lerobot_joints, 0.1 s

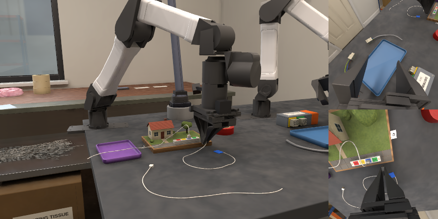R joints 39 42 70 70 89 31, 355 -26 26, -2 0 -100, -15 99 0, 7. L joints -50 -1 131 53 37 66, 322 365 116, 60 -53 -60, -78 -55 -29, 75. Camera 976 -240 234, -96 18 -20, 18 98 -2
{"right_j1.pos": 39.4, "right_j2.pos": 41.6, "right_j3.pos": 69.7, "right_j4.pos": 70.0, "right_j5.pos": 89.3, "right_j6.pos": 30.8, "right_grip.pos": 9, "left_j1.pos": -50.3, "left_j2.pos": -1.1, "left_j3.pos": 130.6, "left_j4.pos": 53.1, "left_j5.pos": 37.1, "left_j6.pos": 65.8, "left_grip.pos": 100}

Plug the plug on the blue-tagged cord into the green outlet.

{"right_j1.pos": 39.7, "right_j2.pos": 35.3, "right_j3.pos": 77.0, "right_j4.pos": 65.0, "right_j5.pos": 91.5, "right_j6.pos": 31.5, "right_grip.pos": 3, "left_j1.pos": -50.3, "left_j2.pos": -1.1, "left_j3.pos": 130.6, "left_j4.pos": 53.1, "left_j5.pos": 37.1, "left_j6.pos": 65.8, "left_grip.pos": 100}
